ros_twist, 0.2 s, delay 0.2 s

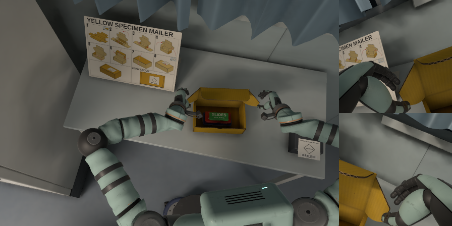R 526 -235 974, 26 36 -90, 93 -33 14, 28, tips 12 20 105, 18 63 105, 4 58 105. L 553 59 975, 19 -40 -90, -98 -15 -14, 33, tips 12 -17 104, 18 -64 105, 4 -62 105. Base. Camera 94 168 2070, 35 -3 -94, -7 -100 0

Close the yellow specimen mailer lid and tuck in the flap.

right_twist: {linear: {x: 0.013, y: -0.053, z: 0.017}, angular: {x: -0.31, y: -0.43, z: 0.12}}
right_gripper: {position: 0.041}
right_thumb: {thumb_x: 0.001, thumb_y: -0.007, thumb_z: 0.000}
right_index: {index_x: 0.000, index_y: 0.010, index_z: 0.000}
right_middle: {middle_x: 0.000, middle_y: 0.011, middle_z: 0.000}
left_twist: {linear: {x: 0.022, y: 0.049, z: 0.018}, angular: {x: 0.19, y: -0.47, z: -0.08}}
left_gripper: {position: 0.044}
left_thumb: {thumb_x: -0.001, thumb_y: 0.013, thumb_z: 0.000}
left_index: {index_x: 0.001, index_y: -0.009, index_z: 0.002}
left_middle: {middle_x: 0.000, middle_y: -0.014, middle_z: 0.000}
cmd_vel: {linear: {x: 0.000, y: 0.000}, angular: {z: 0.00}}
